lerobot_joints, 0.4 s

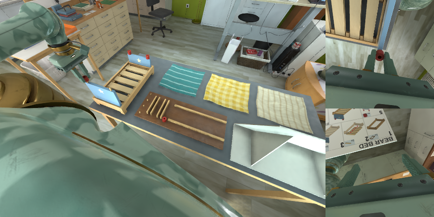R joints 141 38 -141 70 -111 130 -51, 478 -428 385, -20 -27 -94, 32 -93 20, 110. L joints 102 119 -94 118 127 -117 -38, 205 562 195, 0 -1 -100, -97 -24 0, 21. Torso joints 419. Base. Head 37 56. Camera 97 42 544, 44 34 -83, 60 -80 0
{"right_j1.pos": 140.9, "right_j2.pos": 38.3, "right_j3.pos": -141.1, "right_j4.pos": 70.1, "right_j5.pos": -111.0, "right_j6.pos": 129.8, "right_j7.pos": -50.8, "right_grip.pos": 100, "left_j1.pos": 102.4, "left_j2.pos": 119.2, "left_j3.pos": -94.1, "left_j4.pos": 117.7, "left_j5.pos": 127.5, "left_j6.pos": -116.8, "left_j7.pos": -38.4, "left_grip.pos": 19, "t1.pos": 419.4, "forward.pos": 0.0, "left.pos": 0.0, "turn_left.pos": 0.0, "pan.pos": 37.2, "tilt.pos": 56.2}

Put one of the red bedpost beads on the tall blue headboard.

{"right_j1.pos": 141.0, "right_j2.pos": 38.3, "right_j3.pos": -141.1, "right_j4.pos": 70.1, "right_j5.pos": -111.1, "right_j6.pos": 129.8, "right_j7.pos": -50.8, "right_grip.pos": 100, "left_j1.pos": 101.9, "left_j2.pos": 119.3, "left_j3.pos": -93.7, "left_j4.pos": 117.8, "left_j5.pos": 127.4, "left_j6.pos": -116.5, "left_j7.pos": -38.6, "left_grip.pos": 0, "t1.pos": 419.2, "forward.pos": 0.1, "left.pos": 0.2, "turn_left.pos": 0.0, "pan.pos": 37.2, "tilt.pos": 56.2}
